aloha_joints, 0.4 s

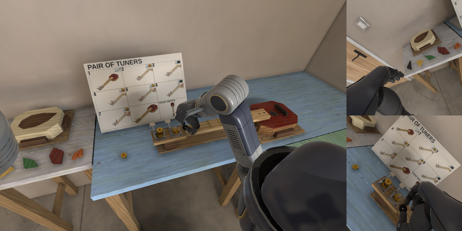R joints 58 44 -39 128 42 -115 16, 405 -284 953, 0 0 -100, 100 -1 0, 6, tips 17 32 106, 18 62 108, 7 44 67, -10 41 60, -22 40 54. L joints -14 105 67 105 -72 -107 -85, 426 387 1067, -1 0 -100, -100 0 1, 96, tips 15 12 123, 21 -106 124, 4 -106 125, -13 -107 122, -28 -104 102. Torso joints 504. Base. Camera 109 -47 1370, 62 -38 -69, -53 -85 0
[-0.252, 1.833, 1.176, 1.830, -1.263, -1.875, -1.480, 1.00, 0.015, 0.012, 0.123, 0.021, -0.106, 0.124, 0.004, -0.106, 0.125, -0.013, -0.107, 0.122, -0.028, -0.104, 0.102, 1.019, 0.761, -0.686, 2.241, 0.725, -2.015, 0.287, 0.06, 0.017, 0.032, 0.106, 0.018, 0.062, 0.108, 0.007, 0.044, 0.067, -0.010, 0.041, 0.060, -0.022, 0.040, 0.054, 0.504, 0.000, 0.000, 0.000]

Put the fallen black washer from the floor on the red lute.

[-0.255, 1.832, 1.176, 1.828, -1.262, -1.872, -1.476, 1.00, 0.015, 0.012, 0.123, 0.021, -0.106, 0.124, 0.004, -0.106, 0.125, -0.013, -0.107, 0.122, -0.028, -0.104, 0.102, 1.019, 0.760, -0.687, 2.237, 0.724, -2.011, 0.284, 0.00, 0.017, 0.035, 0.105, 0.018, 0.059, 0.107, 0.007, 0.044, 0.067, -0.010, 0.041, 0.059, -0.021, 0.040, 0.054, 0.504, 0.008, -0.004, 0.000]
